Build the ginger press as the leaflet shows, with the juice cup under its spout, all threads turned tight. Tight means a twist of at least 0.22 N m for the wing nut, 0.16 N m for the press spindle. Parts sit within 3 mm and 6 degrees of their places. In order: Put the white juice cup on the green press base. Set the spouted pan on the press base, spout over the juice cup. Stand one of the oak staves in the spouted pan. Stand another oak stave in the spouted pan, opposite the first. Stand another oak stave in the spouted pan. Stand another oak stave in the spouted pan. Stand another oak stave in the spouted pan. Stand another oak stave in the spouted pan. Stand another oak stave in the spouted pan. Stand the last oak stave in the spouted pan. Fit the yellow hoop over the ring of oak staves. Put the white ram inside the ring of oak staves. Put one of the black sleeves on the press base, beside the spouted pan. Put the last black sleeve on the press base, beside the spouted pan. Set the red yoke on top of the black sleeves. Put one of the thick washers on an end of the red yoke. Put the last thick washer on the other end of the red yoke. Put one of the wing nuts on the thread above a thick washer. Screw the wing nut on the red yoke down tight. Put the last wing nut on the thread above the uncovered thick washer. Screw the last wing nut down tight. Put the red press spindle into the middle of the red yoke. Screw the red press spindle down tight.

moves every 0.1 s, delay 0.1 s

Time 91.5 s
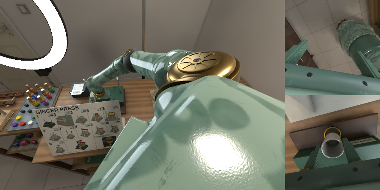C551 R437671360500600500401500487046e493571348 L431663169501600500546500589110e466584111 E437551

R500517500
R500514500
R500510500
R500506501
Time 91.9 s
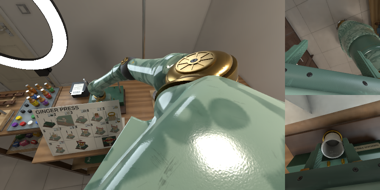C551 R436678360500600500401500487046e490577343 L431663169501600500546500589110e466584111 E437551

R500502500
hold
hold
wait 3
R499499500
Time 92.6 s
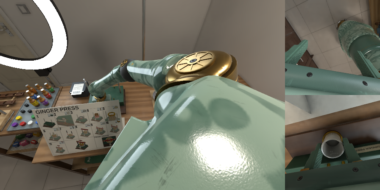C551 R436679360500600500401500487046e490578342 L431663169501600500546500589110e465584111 E437551

hold
hold
hold
R500500500500500500516
hold
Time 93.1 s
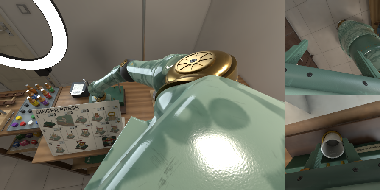C551 R436679360500600500401500487046e490578342 L431663169501600500546500589110e465584111 E437551

hold
hold
R501494500
R501484500
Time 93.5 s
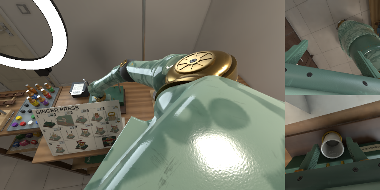C551 R436679360500600500401500487062e489579341 L431663169501600500546500589110e466584111 E437551

R501474500500505500500e507478517
R503468500500514500500
R506469501500522500500
R512476503499528500500
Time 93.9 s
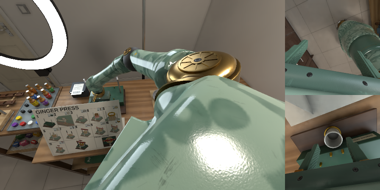C551 R437667360500600501400500501062e493570348 L431664169501600500546500589110e466584111 E437551

R518483504499531500500
R523488506499531500500
R527493507500531500500e521487511
R531497507500532500500e522488510
